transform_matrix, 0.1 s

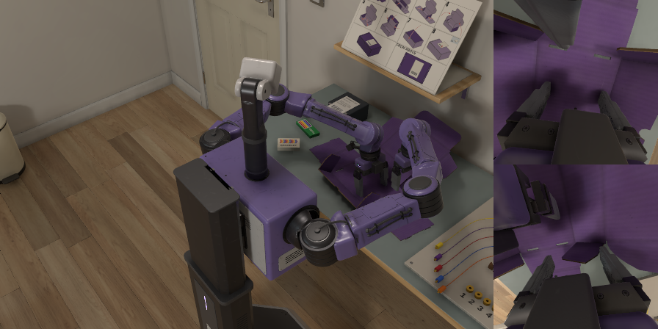R 584 -95 856, 3 0 -100, 99 -13 3, 88. L 519 -3 797, -2 -20 -98, -99 12 0, 93. Base. Camera -569 -929 2125, 40 64 -65, 82 -57 -6
right matrix: 0.131 0.991 0.029 0.584 0.991 -0.131 -0.002 -0.095 0.001 0.029 -1.000 0.856; gripper: 0.088
left matrix: -0.116 -0.993 -0.024 0.519 -0.972 0.119 -0.204 -0.003 0.205 0.000 -0.979 0.797; gripper: 0.093
base: 0.000 0.000 0.000

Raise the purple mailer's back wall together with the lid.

right matrix: 0.131 0.990 -0.054 0.566 0.991 -0.131 0.003 -0.092 -0.004 -0.054 -0.999 0.862; gripper: 0.086
left matrix: -0.098 -0.995 -0.020 0.521 -0.973 0.100 -0.207 -0.003 0.208 -0.001 -0.978 0.786; gripper: 0.094
